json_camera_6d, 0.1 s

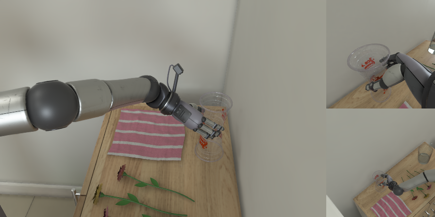R 130 31 868, 68 17 72, 49 62 -61, 70, tips 13 -1 105, 18 82 105, 3 80 106, -10 77 103. Camera 708, 1 -77 -64
{"arm": {"position": [0.130, 0.031, 0.868], "rotation": [0.550, -0.765, -0.335, 0.489, 0.620, -0.613], "gripper": 0.070, "thumb": [0.013, -0.001, 0.105], "index": [0.018, 0.082, 0.105], "middle": [0.003, 0.080, 0.106], "ring": [-0.010, 0.077, 0.103]}}

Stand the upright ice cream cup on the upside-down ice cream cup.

{"arm": {"position": [0.117, 0.035, 0.862], "rotation": [0.550, -0.765, -0.334, 0.490, 0.620, -0.613], "gripper": 0.081, "thumb": [0.013, -0.010, 0.103], "index": [0.018, 0.089, 0.104], "middle": [0.003, 0.090, 0.105], "ring": [-0.010, 0.090, 0.102]}}
